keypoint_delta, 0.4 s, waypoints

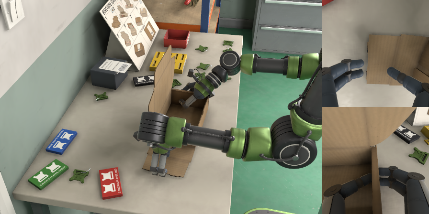R 63 848 1177, -71 66 25, 27 -7 96, 5, tips 0 -12 129, 12 12 130, -12 10 130. L 0 846 839, 3 100 8, 28 -8 96, 46, tips 0 32 129, 12 -31 131, -12 -31 131. Base. Camera 868, -1 60 80, 100 1 0

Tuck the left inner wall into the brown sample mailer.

R502507498499496508496497498t500504497i500497498m500498498 L499520502501500503499501495t500500500i500500500m500500500 B500500500
